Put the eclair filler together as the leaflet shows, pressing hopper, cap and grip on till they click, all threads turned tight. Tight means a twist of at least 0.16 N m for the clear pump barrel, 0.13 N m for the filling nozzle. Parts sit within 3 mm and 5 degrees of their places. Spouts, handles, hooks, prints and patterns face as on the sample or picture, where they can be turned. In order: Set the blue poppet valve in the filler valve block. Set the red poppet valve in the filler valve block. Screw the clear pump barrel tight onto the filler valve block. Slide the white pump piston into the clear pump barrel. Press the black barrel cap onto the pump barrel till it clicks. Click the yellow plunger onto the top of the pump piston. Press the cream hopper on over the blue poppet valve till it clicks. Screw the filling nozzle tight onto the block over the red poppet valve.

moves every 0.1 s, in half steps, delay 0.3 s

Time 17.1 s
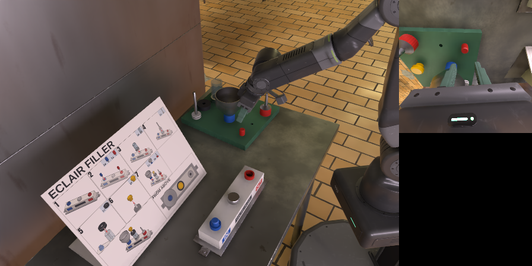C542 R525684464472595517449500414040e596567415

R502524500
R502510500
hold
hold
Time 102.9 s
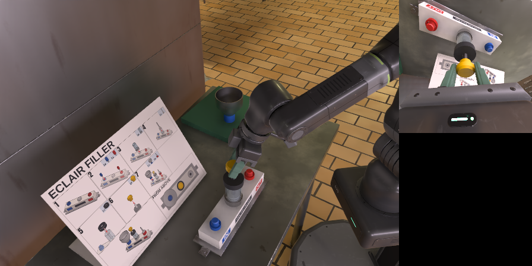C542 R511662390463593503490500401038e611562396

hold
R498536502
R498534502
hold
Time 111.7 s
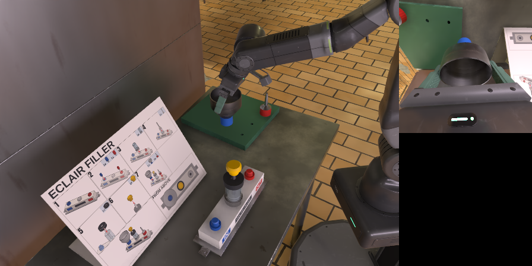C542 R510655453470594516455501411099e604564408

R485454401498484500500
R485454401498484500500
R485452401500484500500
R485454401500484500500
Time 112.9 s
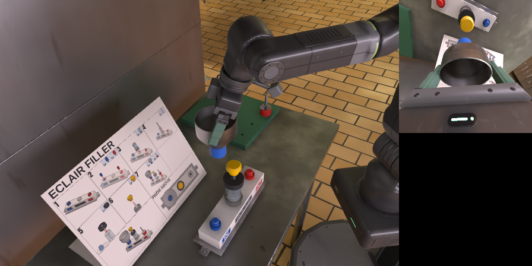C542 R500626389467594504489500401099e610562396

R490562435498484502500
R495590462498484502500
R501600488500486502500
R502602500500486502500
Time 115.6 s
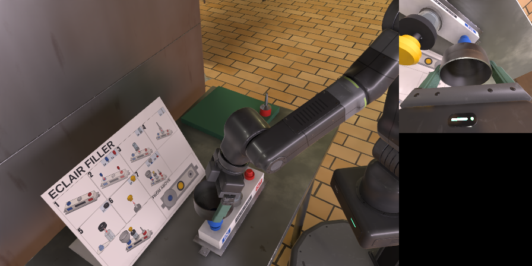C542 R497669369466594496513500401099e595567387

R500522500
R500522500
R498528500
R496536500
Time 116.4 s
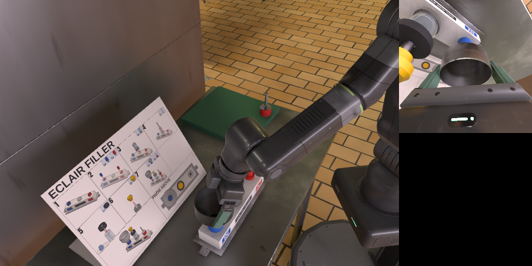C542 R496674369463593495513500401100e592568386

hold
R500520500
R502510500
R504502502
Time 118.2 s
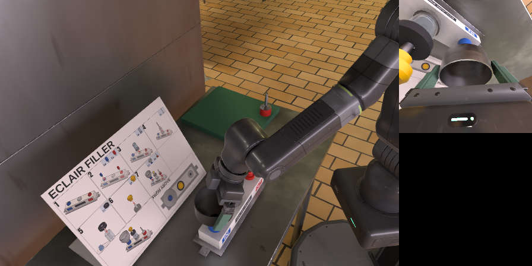C542 R497674369465594495513500401110e593568386

R502454500
R504434504
R507414511500498498500
R514406525502498496500
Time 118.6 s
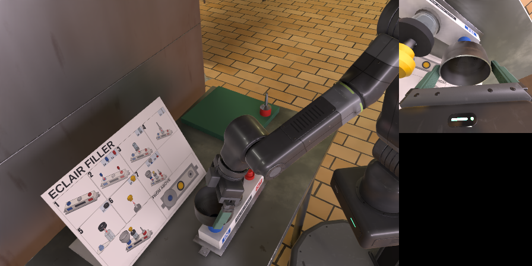C542 R497669369465594495513500401110e595567387

R525418552503496494500
R535442577503494492500
R540472593503494492500
R545494598503494492500
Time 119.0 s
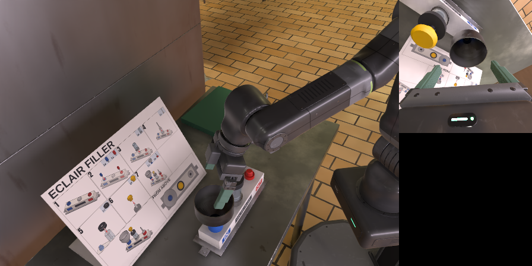C542 R499651374468595496515501401110e604564392

R547510600503494492500
R547516600503494492500
R545518600503494492500
R545518598503494492500
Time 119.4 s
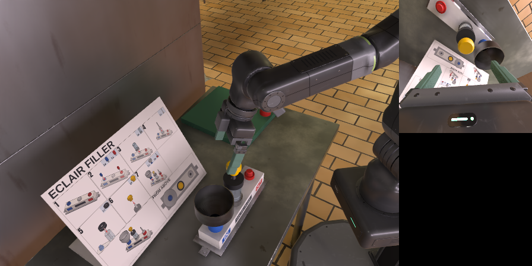C542 R508648395474596496520501402110e611562398

R545518598503494492500
R545518598503494492500
R545518600503494492500
R545516600503494492500
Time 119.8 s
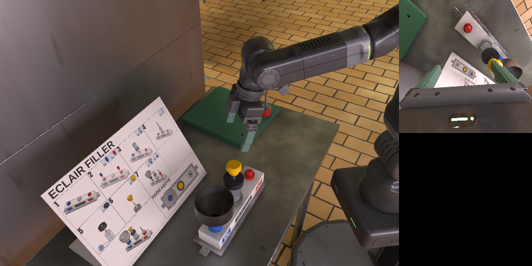C542 R518652416480598496525502403110e615562402

R545516598503494492500
R545518598505494492500
R545518598505494492500
R545518598503494492500
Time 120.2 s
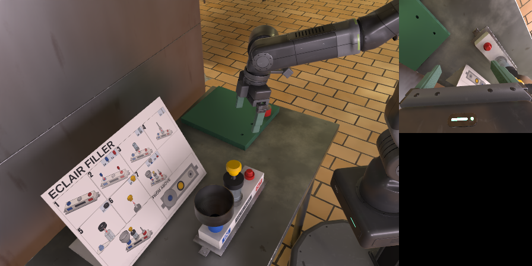C542 R527656438486599497529501404110e614562405

R545518598503494492500
R545518598503494492500
R543518599503494492500
R543518599503494492500
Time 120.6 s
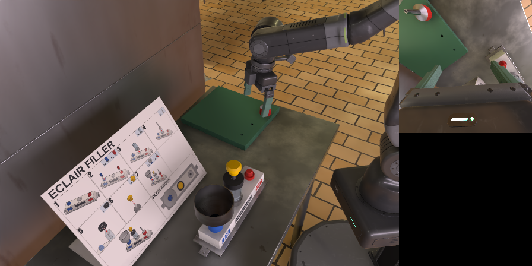C542 R537660459491600498534501406110e610563411

R543520595503494492500
R540524585501494492500
R532526567
R523526550502498498500
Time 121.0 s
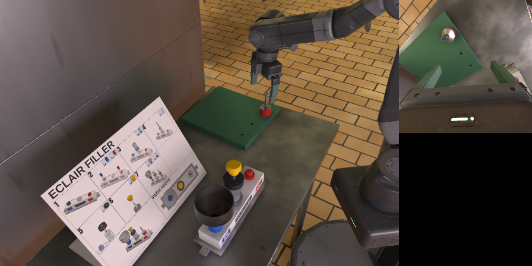C542 R546664480497600499538500408110e605565420

R515520529
R507516513
R502508502
hold
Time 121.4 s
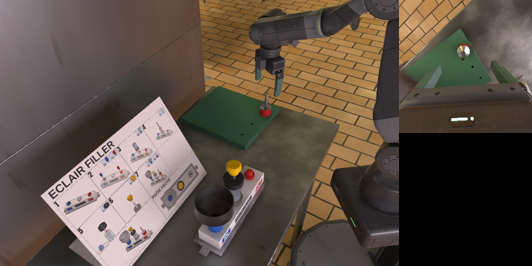C542 R551670492500600499540499408110e601567427

hold
hold
hold
hold
R500500496
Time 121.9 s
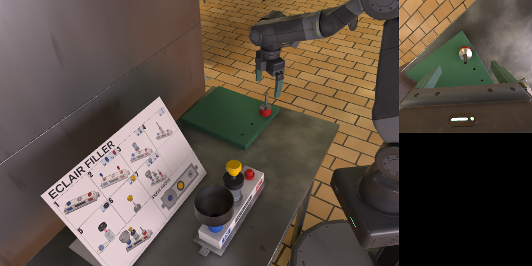C542 R551671492500600500540500408110e600568428

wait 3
R502506496500500500460
R502518496500500500460
R502538498502500500460
R500554500502500500460
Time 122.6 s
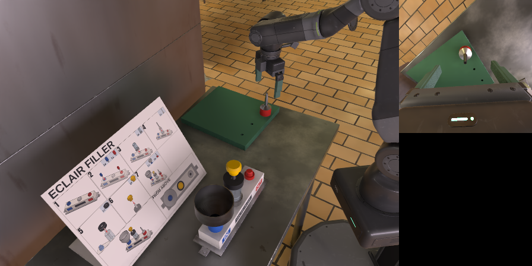C542 R551672492500600500540500408110e600568428

R500566498
R502570498
R502562498
R502546498
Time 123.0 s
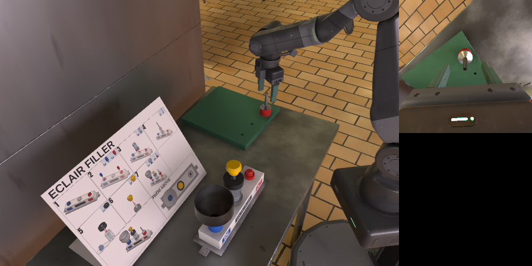C542 R551683492500600500540500408068e596570431

R502530498
R500518498
R502508498
R502502498
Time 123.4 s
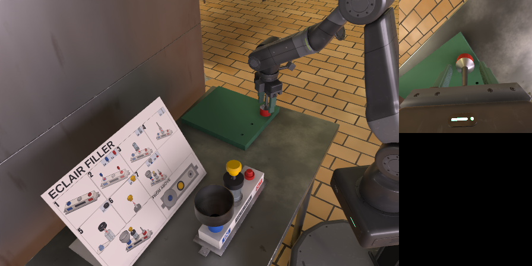C542 R551694492500600500540500408059e591573435

hold
hold
R500498498500500500476
hold
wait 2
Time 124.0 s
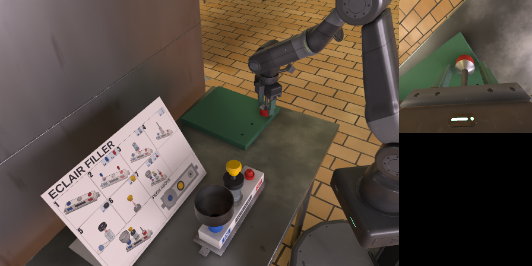C542 R551695492500600500540500408059e591574436

hold
hold
R502500498500500500493
R502500498500500500504
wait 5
R502490498
R502480496500498500500
R496468482500490500500
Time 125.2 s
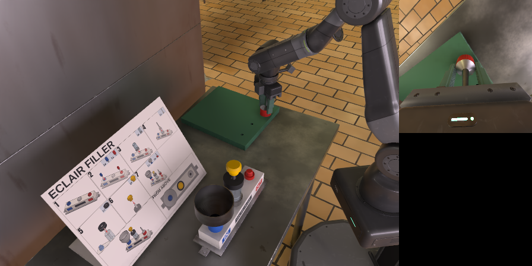C542 R551695492500600500540500408041e591574436

R491464465500482500500
R486466453500474500500
R485474447500468500500
R483480445500464500500
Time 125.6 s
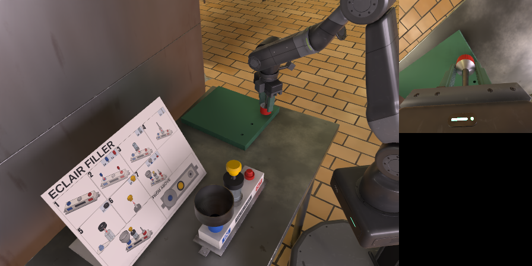C542 R550689488500600500547500411041e593571432

R483484443500464500500
R485486443500464500500
R483486443500464500500
R483488441500464500500
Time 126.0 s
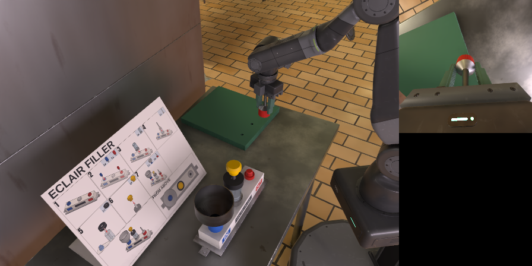C542 R547685477500600500567500426041e596568424

R483490441500464500500
R485490443498464500500
R485490443498464500500
R483488441500464502500
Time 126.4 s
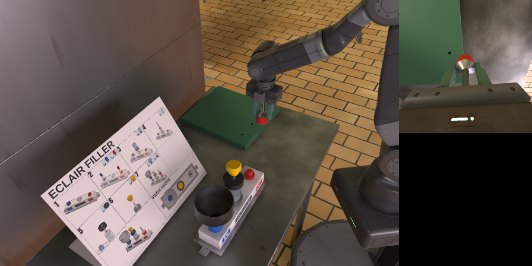C542 R543683465500600501585500447041e598566418

R483488441500464500500
R485490443500464500500
R483490443498464500500
R483490441498464500500
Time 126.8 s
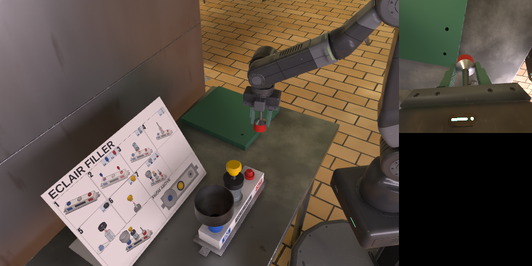C542 R539681453500600501596500472041e600565413

R483490441500464500500
R485490443500464500500
R485490443500464500500
R483490443498464502500
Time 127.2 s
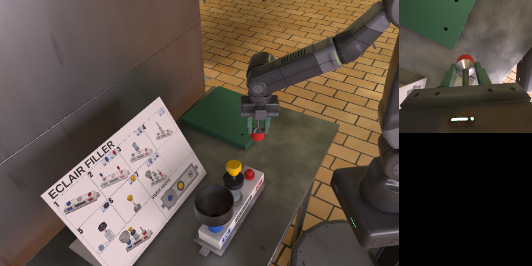C542 R535679440500600501600500498041e601564408

R483490443498464502500
R483492443500464500500
R483494443500464500500
R485496445500466500500
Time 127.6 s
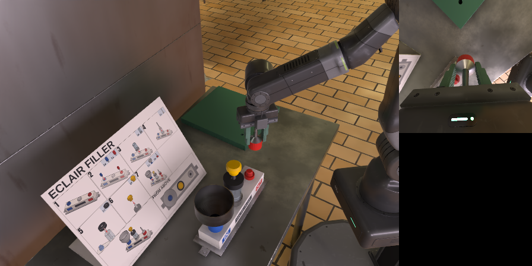C542 R531677428500600500597500525041e603564405

R485498449498468500500
R486502453498474500500
R488508459500482500500
R493512470500490500500
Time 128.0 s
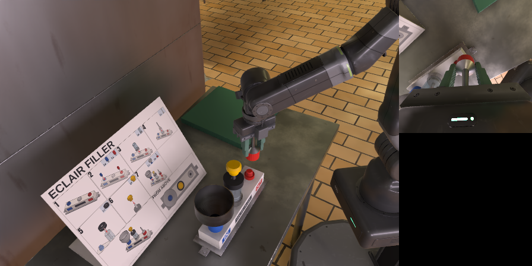C542 R528677416500600500587500549041e602564401

R497512484
hold
hold
hold
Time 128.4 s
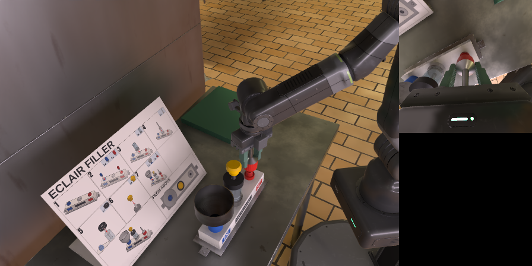C542 R526679410500600500582500557041e599565399

R502500500
hold
R502506500
R502512502
R500520502
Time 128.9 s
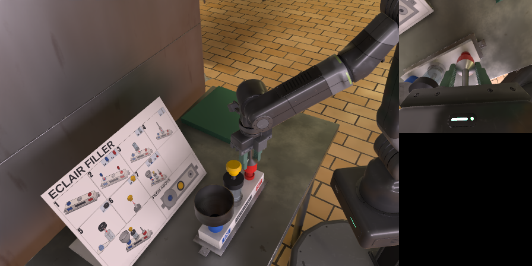C542 R526679410500600500582500557041e599565399

R502528500
R502528500
R502522500
R502514500
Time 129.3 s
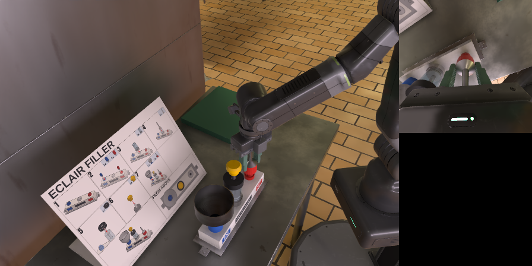C542 R526683410500600500582500557041e596566399

R502510500
hold
hold
R502506500500520500500
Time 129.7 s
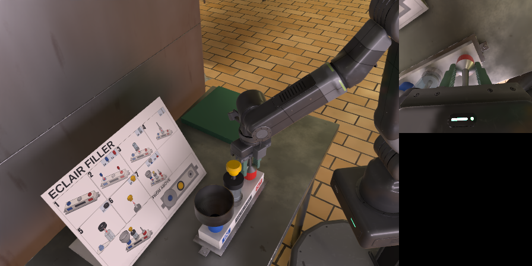C542 R526687410500600500582500557041e594567399

R502506500500546500500
R500506500500576500500
R500506500500600500500
R500506500500610500500
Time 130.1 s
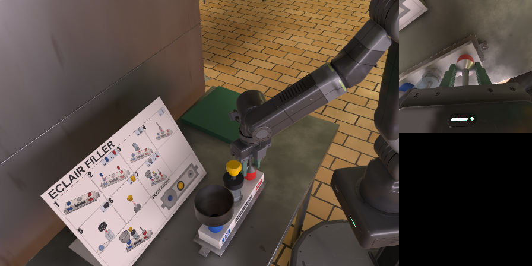C542 R526687410500600500588500548041e594567399

R500506500500612500500
R500506500500614500500
R500506500500614500500
R500506500500614500500
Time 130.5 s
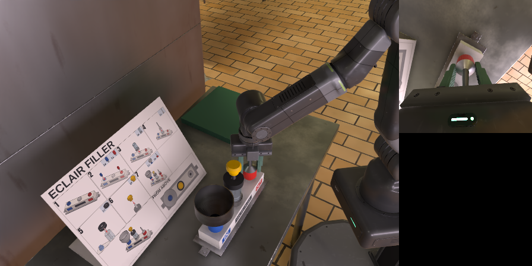C542 R526687410500600500598500479041e593567399

R500506500500614500500
R500504502500614500500
R500504502500614500500
R500504502500614500500
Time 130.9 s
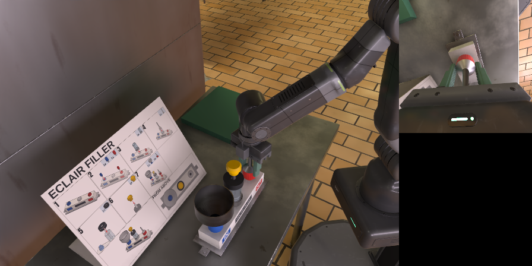C542 R525687410500600500550500413041e593567399

R502504502500614500500
R502504502500614500500
R502504502500612500500
R502504502500612500500
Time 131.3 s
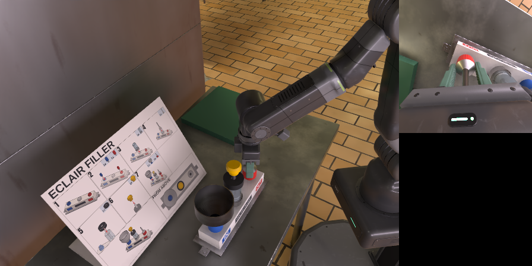C542 R525687410500600500470500405041e593567399

R502504502500614500500
R502504502500614500500
R502504500500614500500
R502502500500614500500
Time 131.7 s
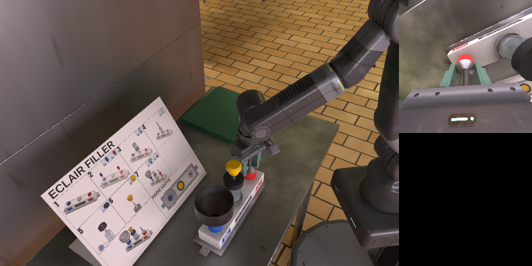C542 R525687411500600500409500458041e593567399

R502502500500610500500
R502502500500588500500
R502502500500562500500
R502502500500532500500
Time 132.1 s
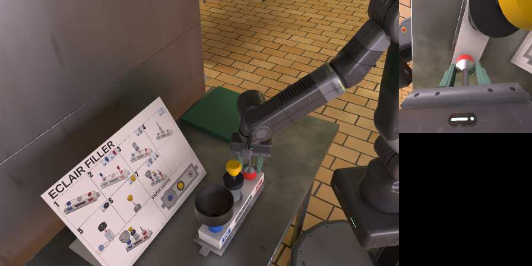C542 R526688411500600500408500539041e593567399

R502502500500512500500
hold
hold
R502502500500500500513
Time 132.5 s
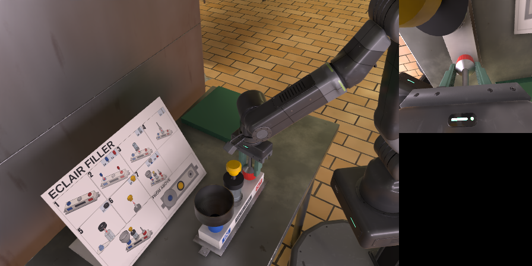C542 R526688410500600500429500570041e594567399

hold
hold
hold
hold
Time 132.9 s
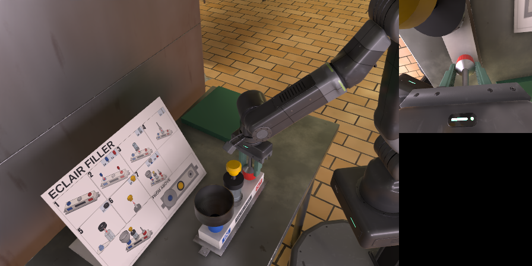C542 R526688410500600500429500571051e594567399

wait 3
R502500502
hold
R502500502
hold
hold
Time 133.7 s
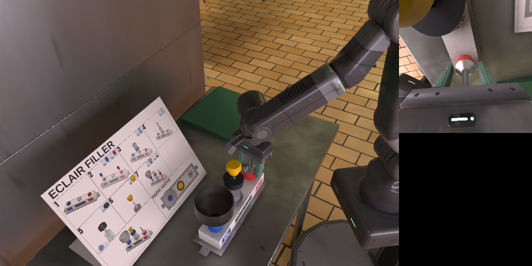C542 R526688411500600500429500571054e593567399

R502498500500482500500
R502498500500462500500
R500500500500432500500
R500500500500404500500
R500500500500390500500
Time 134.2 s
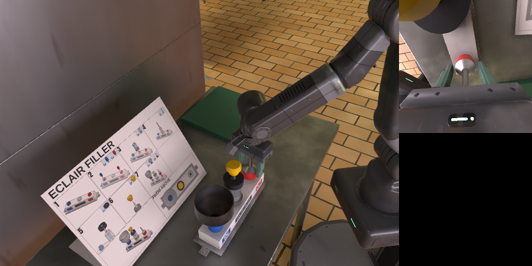C542 R526688411500600500417500556054e593567399

R500498500500388500500
R500498500500388500500
R500498500500388500500
R500500500500388500500
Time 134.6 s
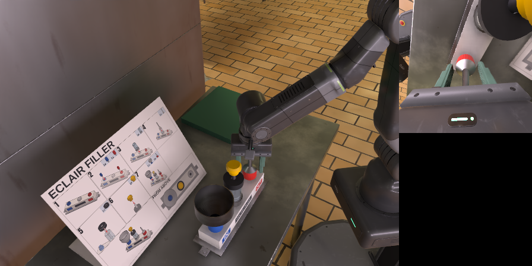C542 R526688411500600500401500489054e593567399

R500500500500388500500
R502500500500388500500
R502498498500388500500
R502498498500388500500
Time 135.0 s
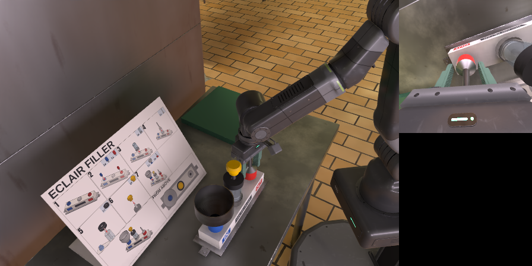C542 R525688411500600500441500419054e593567399

R500498498500388500500
R502500500500388500500
R502500500500388500500
R502498500500388500500
